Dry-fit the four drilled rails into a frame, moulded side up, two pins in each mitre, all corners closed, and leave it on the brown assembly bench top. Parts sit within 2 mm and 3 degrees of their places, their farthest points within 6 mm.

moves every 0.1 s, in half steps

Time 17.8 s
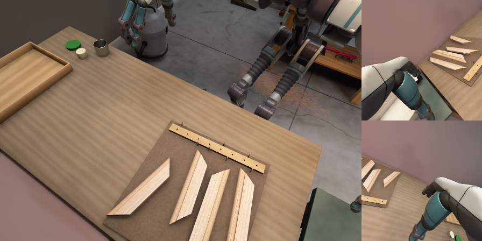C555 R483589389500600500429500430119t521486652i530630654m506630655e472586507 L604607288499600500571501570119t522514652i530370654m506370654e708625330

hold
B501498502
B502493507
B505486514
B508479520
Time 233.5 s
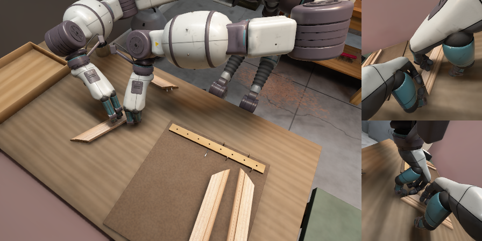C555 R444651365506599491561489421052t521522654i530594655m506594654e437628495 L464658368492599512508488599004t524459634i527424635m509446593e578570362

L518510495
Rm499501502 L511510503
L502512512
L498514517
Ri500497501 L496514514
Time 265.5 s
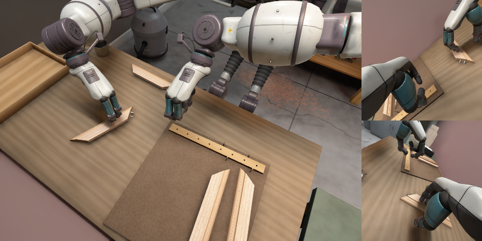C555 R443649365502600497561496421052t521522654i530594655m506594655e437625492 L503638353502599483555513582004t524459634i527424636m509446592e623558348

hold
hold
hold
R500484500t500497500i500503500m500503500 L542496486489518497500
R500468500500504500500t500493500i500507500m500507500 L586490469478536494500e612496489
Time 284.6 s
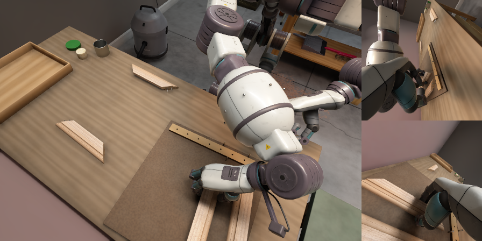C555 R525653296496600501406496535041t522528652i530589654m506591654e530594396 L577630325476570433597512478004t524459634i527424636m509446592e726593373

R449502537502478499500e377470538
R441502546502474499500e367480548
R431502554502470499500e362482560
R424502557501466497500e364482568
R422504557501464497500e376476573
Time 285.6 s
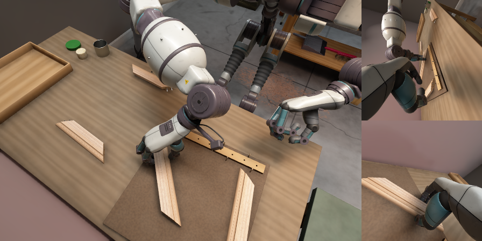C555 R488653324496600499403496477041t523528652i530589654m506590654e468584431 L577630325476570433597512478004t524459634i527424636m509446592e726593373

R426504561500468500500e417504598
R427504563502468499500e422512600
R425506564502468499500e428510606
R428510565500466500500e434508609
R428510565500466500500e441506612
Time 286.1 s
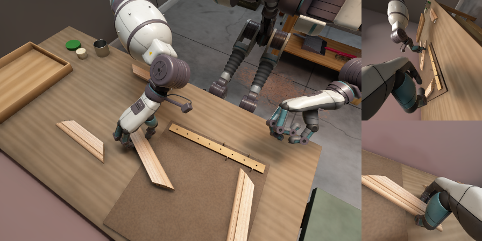C555 R469654340496600498414496449041t523528652i530590654m506590654e448585457 L577630325476570433597512478004t524459634i527424636m509446592e726593373

R428504565500466500500e447506616
R429502566502464499500e454506616
R432502567502462499500e460512618
R433500569499460498500t499511499e467514619 Le497496499
R436502570499460498500e473516617
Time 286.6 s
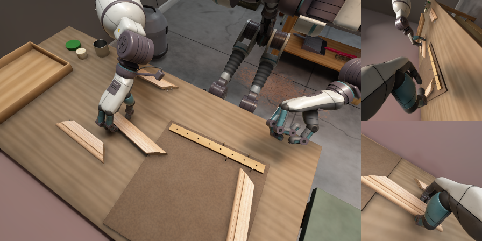C555 R451654357497600497437496423041t522528653i530589654m506590654e436587487 L577630324476570433597512478004t524459634i527424636m509446592e726593373

R438500566499458498500e482512608
R446506564499456498500i499491499m500495500e487516605
R451502561499456498500
R458504557500456500500
R466506551502460499500t500510498i500492499m500496499
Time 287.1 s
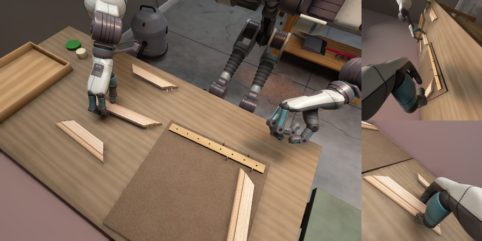C555 R439653373498600496472496404033t522534652i529588654m506586654e433590513 L577630325476570433597512478004t524459634i527424636m509446592e726592373

R471508543501466497500t500508498i500491498m500496499
R477510533499472498500t499504500i501492499m500498500
R480514527500476500500t498501500i501494499m500499500
R486516519502482499500
R489520513502490499500
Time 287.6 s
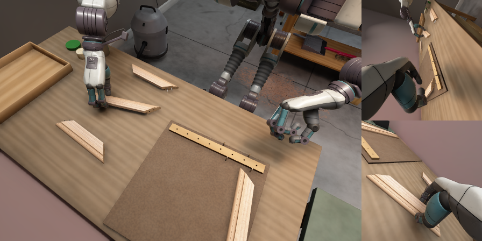C555 R435653381499600496493496400033t524534652i530588655m506586654e433593523 L577630325476570433597512478004t524459634i527424636m509446592e726592373

R494520506
R496520502500498500500
Rt496503500i500491499
hold
Rt495504499i500490498m500498499
Rt498506499m500497499
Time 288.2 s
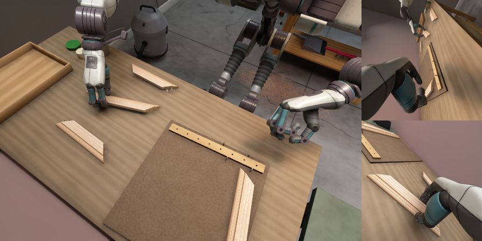C555 R435653381499600496494496400032t524535652i530589655m506586654e433593523 L577630325476570433597512478004t524459634i527424636m509446592e726592373

hold
Rt498508498i500490498
R496518502t498506499i500492499
R496508502t499502500i500497500m500499500
R496500500t500499500i500500499m500501500e500492500
R497498499t500499500i500501500
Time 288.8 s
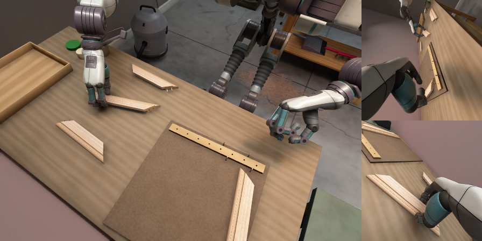C555 R434653382499600496494496400034t525534652i530589655m506586654e433593524 L577630325476570433597512478004t524459634i527424636m509446592e726592373

Rt500499500m500501500
Rt500498500i500501500m500501500
Rt500496500i500503500m500503500
Rt499490501i500506500m500507500
Rt498487501i500508500m500510500
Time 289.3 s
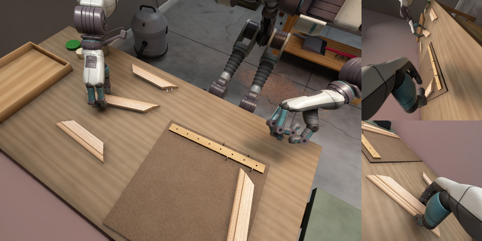C555 R434653382499600496494496400042t524529652i530593655m506590654e433592524 L577630325476570433597512478004t524459634i527424636m509446592e726592373

Ri500505499
Rt498493500
hold
R500498500t499499500
R500484500t499496500i500503500m500503500
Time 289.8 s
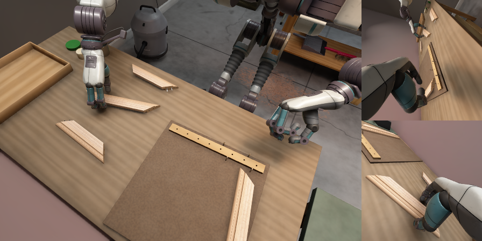C555 R434653381499600496494496400060t522518653i530598654m506598654e433592524 L577630325476570433597512478004t524459634i527424636m509446592e726592373

R500468500
R509458500m500503500
R522456499 L498500501
R551468497502498499500 L486504503
R576486497e501488493 L470508507
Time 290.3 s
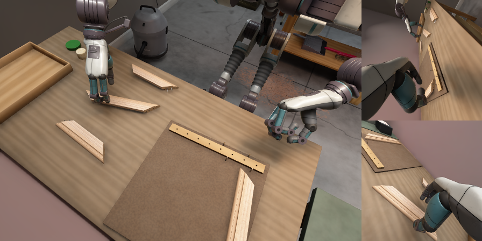C555 R442643381499600496495496400066t521515653i530601654m505601654e433590524 L575631325476570433597512478004t524459634i527424636m509446592e725592372

R587500496500498500500e500488496 L449512512
R585502497499496498500e500490488 L435514515
R574500498 L422516520
R561502499 L417520523e422480445
R543500499 L412520523e413480445
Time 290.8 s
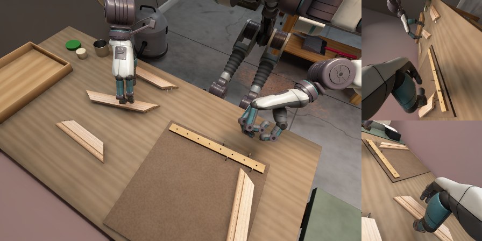C555 R461643381500600496497496400066t521515653i530601654m506601654e433587521 L556635329476570433597512478004t524459634i527424636m509446592e710588360

R528502501 L414518522
R513502499 L426518520
L441512514
L460510510
L474504507
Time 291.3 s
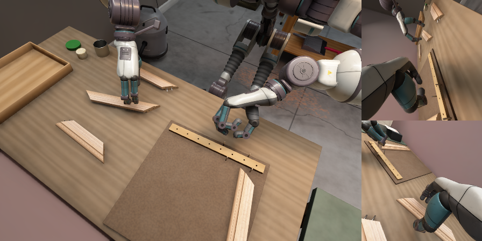C555 R464643381500600496497496400066t521515653i530601654m506601654e433587520 L540639333476570433597512479004t524459634i527424636m509446592e691586350

L489502504500500500500
hold
hold
hold
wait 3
R505500504500504500500t500505500i500496500m500497500
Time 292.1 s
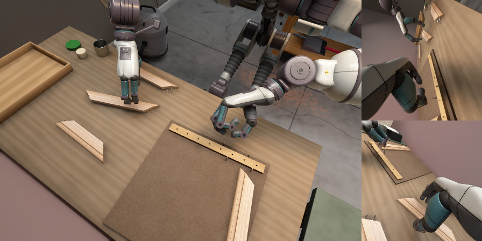C555 R464643381500600496496496400066t521515653i530601654m506601654e433587520 L539639334476570433597512478004t524459634i527424636m509446592e689586349

R508502507500512500500t500506500i500495500m500495500
R511502512501520502500i500495500
R512506514501524502500t500499500i500500501m500499500
R513512511500520500500t500503500i500498500m500499500
R509520509500514500500t500501500i500499500
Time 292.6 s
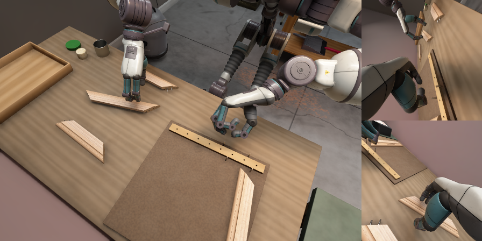C555 R467645384500600496480496402056t521520653i530596655m506597654e433588521 L539639334476570433597512478004t524459634i527424636m509446592e689586349

R505524504
R501522502t500506500i500496500m500497500
R500512500t499500500i500501500m500501500e501498497
Rt500505500i500497500m500499500e501494497
Rt500498500i500501500
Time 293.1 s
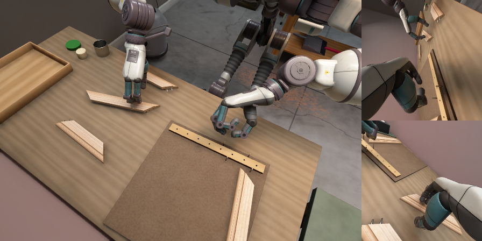C555 R467649384499600497478496402050t521524653i530594654m506595654e433588521 L539639334476570433597512478004t524459634i527424636m509446592e689586349

hold
R500502500500502500500
hold
R500500500500500500500
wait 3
R501502497
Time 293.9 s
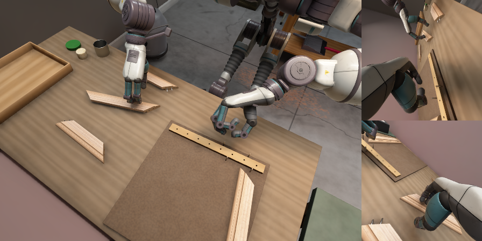C555 R467649384499600497478496403052t521522653i530594654m506595654e433588521 L539639334476570433597512478004t524459634i527424636m509446592e689586349

R501506497
R500510500
R498512501
R500514500
R500518500
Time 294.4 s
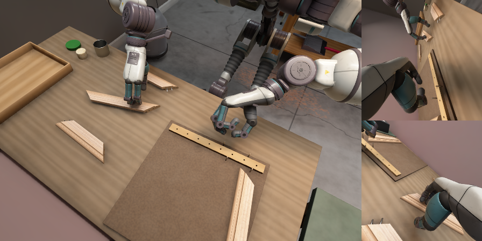C555 R467651384499600496478496403052t521522653i530594654m506595654e433589520 L539639334476570433597512478004t524459634i527424636m509446592e689586349

R500526500
R501540502
R499554503i500501501
R499554503
R499554503i500502502m501501502
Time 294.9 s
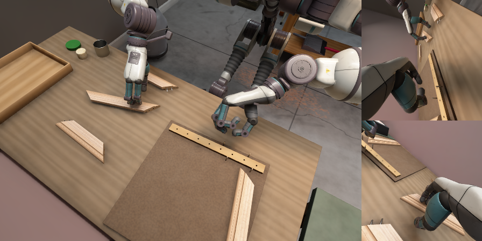C555 R467651384498600490478490403051t521522653i529593653m505593653e433591522 L539638334476570433597512478004t524459634i527424636m509446592e689586349

hold
Ri501503502m501502502
Ri501504502
Rm500502502
Ri501505502m500503502
Ri501505502
Rm500503502
Ri501506502
Rm500503502
R497558499
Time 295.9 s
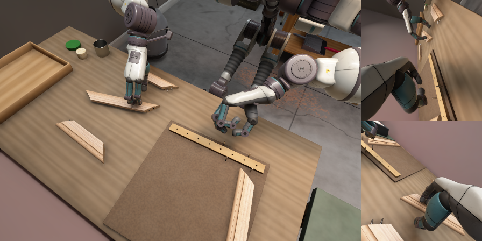C555 R467651384498599489478489403051t521522653i529593654m506594654e433592523 L539638334476570433597512478004t524459634i527424636m509446592e689586349

R497562499i502506502m500503502
Ri502507502
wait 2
Ri502508502
hold
Rm499504503
Ri502509502
Rm499504502
L493510492
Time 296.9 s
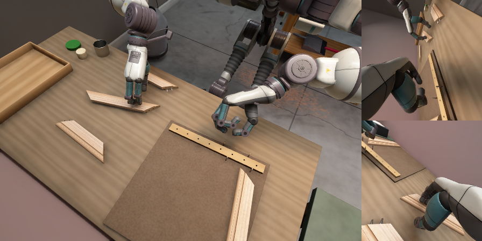C555 R467651384498599488478488403051t521522653i530593655m506594655e433592523 L540638334476570433597512478004t524459634i527424636m509446592e689586349

Ri502510501 L493522492
L492538490
L492554490
L492562490e493524495
Ri503510501 L492558490
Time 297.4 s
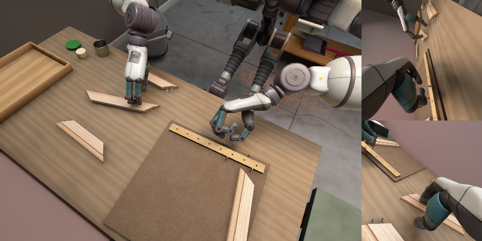C555 R467651384498599489478488403052t521522653i530593655m506594654e433592523 L539647334476570433597512479004t524459634i527424636m509446592e688591348

L493548492
Ri503511501 L493534492
L493522492
Rm498504502
hold
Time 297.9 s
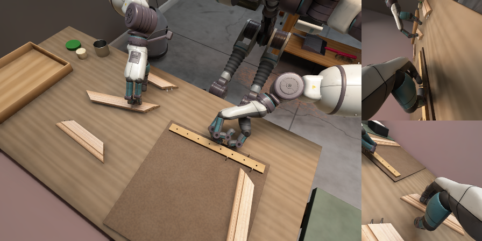C555 R467651384498599489478488403052t521522653i530593654m506594654e433592523 L539653334476570433597512478004t524459634i527424636m509446592e687595347

hold
Rm499503503
Ri502511502 L494508494
hold
Ri502512502m500502503
hold
Rm500501502
hold
L493508492
Ri502513501 L492510489
L491514487
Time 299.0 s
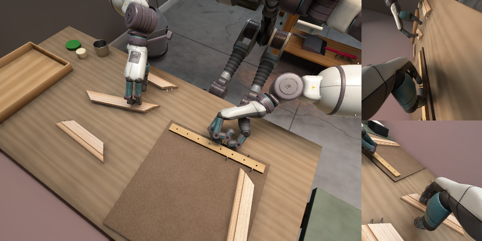C555 R467651384497599489478488403052t521522653i530593655m505596655e433592523 L538654333476570433597512478004t524459634i527424636m509446592e687595347

Rm500500502
Li500499500
Ri501513501m501500502
Rm501499502
Lt500499500i500501500
Ri501514501 L496510493t500496500i500504501
L498508496t500495500
Li501505500
Rm501498502 Lt500496500i501506500
